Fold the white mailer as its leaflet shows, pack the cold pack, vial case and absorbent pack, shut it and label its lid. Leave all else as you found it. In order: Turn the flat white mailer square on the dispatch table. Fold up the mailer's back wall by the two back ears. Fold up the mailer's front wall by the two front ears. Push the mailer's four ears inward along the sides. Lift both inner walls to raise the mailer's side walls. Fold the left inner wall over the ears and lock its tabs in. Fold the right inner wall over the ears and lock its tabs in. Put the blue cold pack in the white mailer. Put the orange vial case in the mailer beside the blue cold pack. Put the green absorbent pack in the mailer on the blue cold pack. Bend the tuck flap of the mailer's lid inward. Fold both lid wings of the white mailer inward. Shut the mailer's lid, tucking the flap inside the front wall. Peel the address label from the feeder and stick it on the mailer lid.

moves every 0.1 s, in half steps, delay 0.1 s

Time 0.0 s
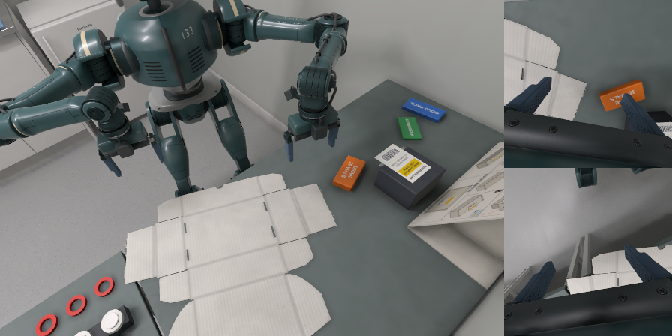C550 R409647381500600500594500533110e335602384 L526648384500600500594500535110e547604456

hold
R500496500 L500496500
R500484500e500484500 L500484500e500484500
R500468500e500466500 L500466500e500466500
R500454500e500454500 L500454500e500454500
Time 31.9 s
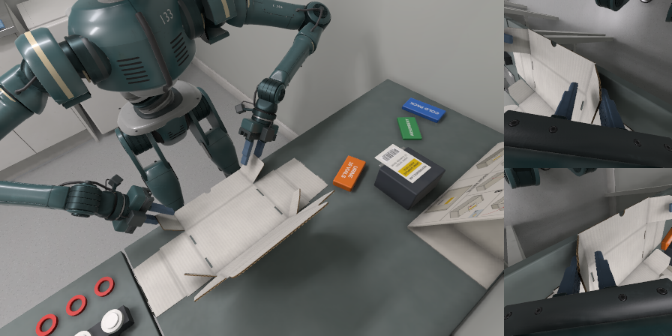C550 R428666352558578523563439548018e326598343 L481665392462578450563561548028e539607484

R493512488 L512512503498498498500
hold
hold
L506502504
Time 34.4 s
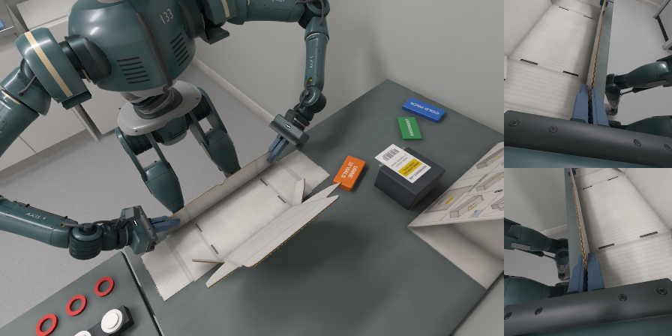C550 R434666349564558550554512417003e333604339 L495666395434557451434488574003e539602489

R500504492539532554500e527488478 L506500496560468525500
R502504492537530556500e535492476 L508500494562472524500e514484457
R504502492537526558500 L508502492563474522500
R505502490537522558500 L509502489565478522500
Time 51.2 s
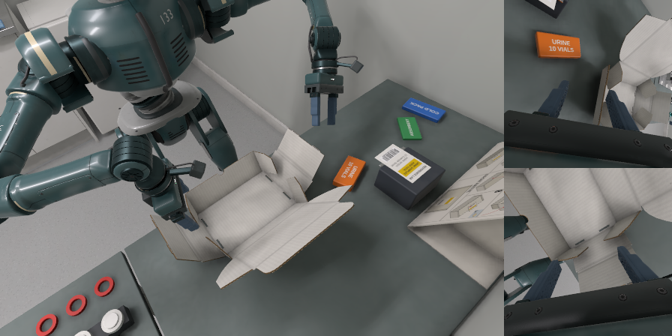C550 R452640340514598513539507408090e371596323 L536640400493576436431450448060e533584509

R504508504492472498500
hold
hold
R500500500
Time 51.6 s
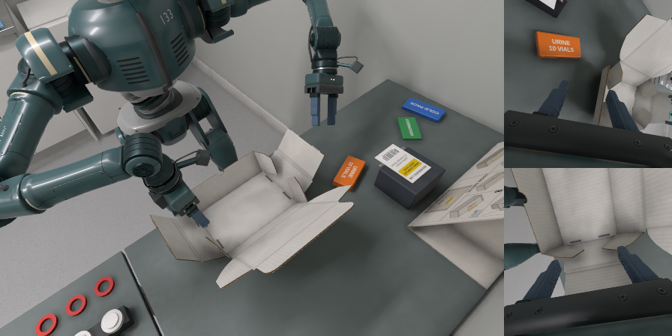C550 R454642341513599510561500420090e373596323 L536640400493576436431450448060e533584509

R500502500502500500510 L502502498498500500505
R500512496 L504520494496500504500
R500522492500502500500 L503542490494500508500
R501530490 L505562484491500513500
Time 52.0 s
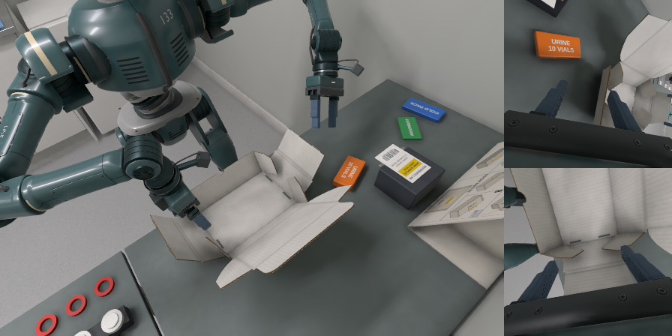C550 R454643340513599511560500420100e373596324 L536643399491575435432447449065e534584508

R501534490500504500500 L507576480489500515500
R499532490 L500578472489500515500
R500526492 L490570469489500515500
R500524494 L478538469492500508500
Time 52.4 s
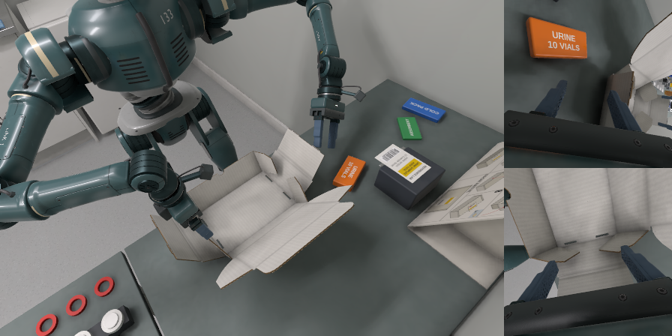C550 R454650338514599510559501419100e372599324 L536658394483568429439436453065e537589502

R500524498500500500494 L472508474
R498518504 L479494483e507494484
R496510506500500500486 L492496494500500500500e504492494
R494512508
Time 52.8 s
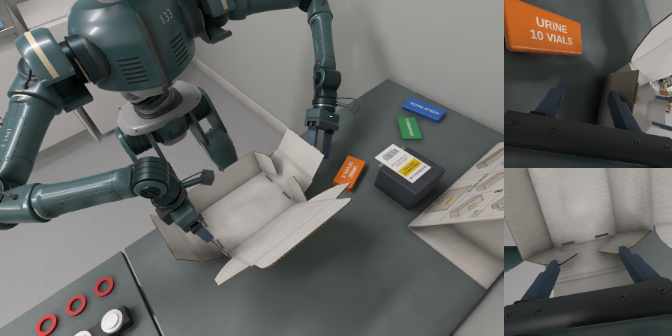C550 R454653338514598510559500419090e371601325 L532661389482566427440434455065e538592497

R497512510502500500477 L498500498
R501514510 L485488491502500498500
R504514508500498502471 L473478480504502496500
R507514510 L466472474504500496500
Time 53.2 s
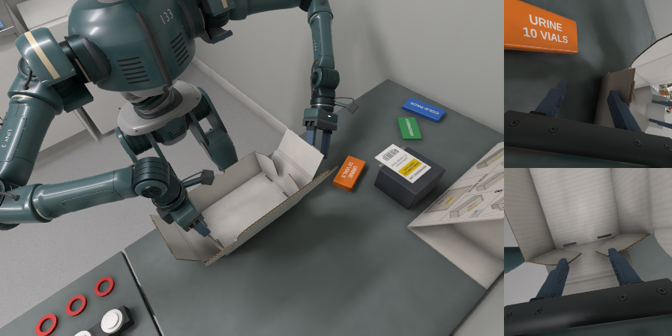C550 R453655340514598510559500419059e371602325 L530659388482567428439435454065e539591497

R509516510500500500475 L464472474504500496500
R511516509 L462472472504500494500
R511516509500498500482 L460476470506500494500
R511516509 L464480470504500494500
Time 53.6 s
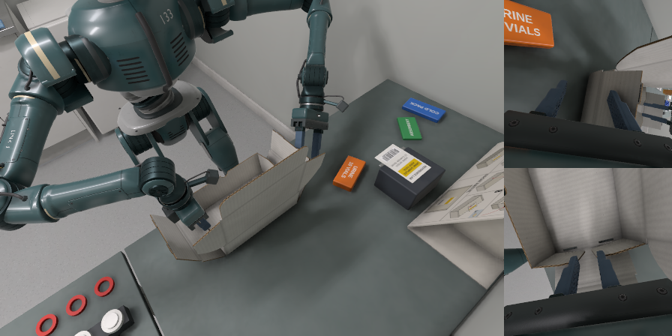C550 R455657341514598510559500419025e373603325 L522653382485570430436439453065e540591492

R511514509502500500490 L468484474504500496500
R508514508 L481490485
R508512508500500500497
R508512508 L500500500
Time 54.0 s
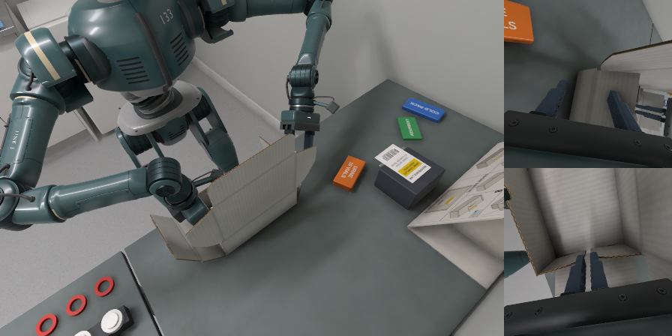C550 R457659343514598511560500420005e375604325 L517650378487572432435442451065e542592486

R508510508
hold
hold
hold
L479502485504500494500
